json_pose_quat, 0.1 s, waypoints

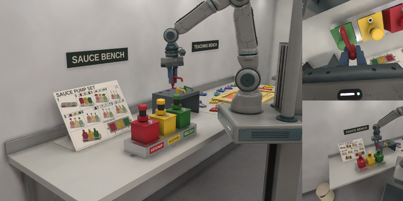R 417 -53 299, -4 3 -100, 81 59 -1, 16. Base. Camera 508 1374 564, 1 -97 -25, -100 -1 -1
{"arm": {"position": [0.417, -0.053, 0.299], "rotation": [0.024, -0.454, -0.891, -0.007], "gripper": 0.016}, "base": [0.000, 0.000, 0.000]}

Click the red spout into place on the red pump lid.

{"arm": {"position": [0.465, 0.039, 0.285], "rotation": [-0.003, -0.460, -0.888, 0.002], "gripper": 0.000}, "base": [0.000, 0.000, 0.001]}
